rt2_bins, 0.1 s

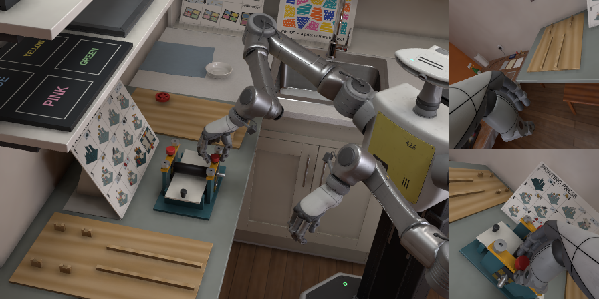R 535 -360 150, -1 0 -100, 82 -57 -1, 26, tips 15 28 134, 26 70 135, 7 71 135, -11 47 60. L 526 58 183, 0 -1 -100, -100 2 0, 30, tips 15 -28 134, 25 -74 135, 7 -73 135, -11 -74 131. Base. Camera 1345 787 1235, -48 -64 -60, -83 56 6

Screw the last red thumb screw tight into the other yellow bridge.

0 128 128 128 128 128 171 174 128 127 128 128 130 128 128 130 128 128 128 129 128 128 128 128 128 128 182 128 128 128 128 128 128 128 128 128 128 128 128 128 128 128
